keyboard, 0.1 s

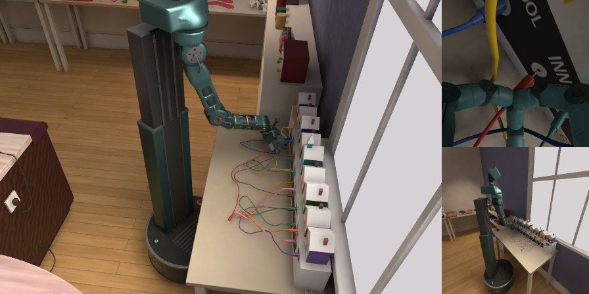R 347 1260 1380, 64 76 -9, 26 -33 -91, 1, tips 0 -10 137, 5 3 134, -9 5 137. Base. Camera 1309, 1 67 74, 100 -2 0

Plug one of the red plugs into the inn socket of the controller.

> d1 s1 x1
